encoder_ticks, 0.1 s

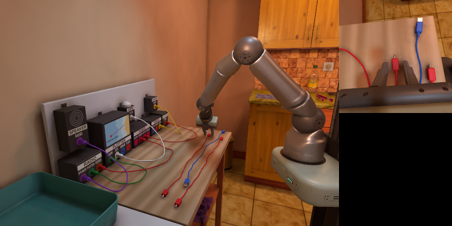R joints -13 42 -50 119 1 29 84, 387 -304 21, -20 -46 -86, -92 39 0, 31. Torso joints 503. Base. Camera 569 856 454, 3 -96 -26, -100 -3 -1
1900,2520,1478,3403,2058,2374,3007,31,503,0,0,2048

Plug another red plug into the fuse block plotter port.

1903,2523,1481,3403,2060,2370,3007,31,503,0,0,2048
